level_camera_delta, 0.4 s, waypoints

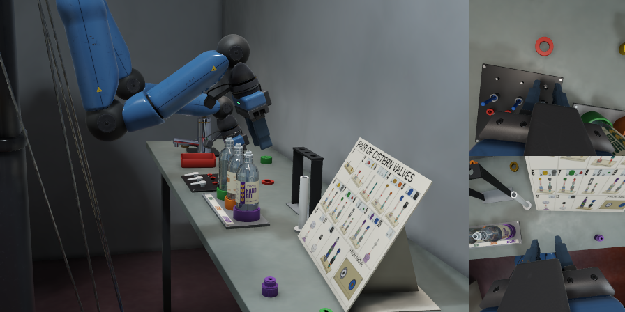R 70 291 1421, 32 94 11, 32 0 -95, 32. L 39 504 1988, 33 94 9, 26 0 -97, 28. Base. Camera 1383, 0 23 97, 100 -2 0

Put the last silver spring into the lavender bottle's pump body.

R500500500 L501524500499500500500 B500500500
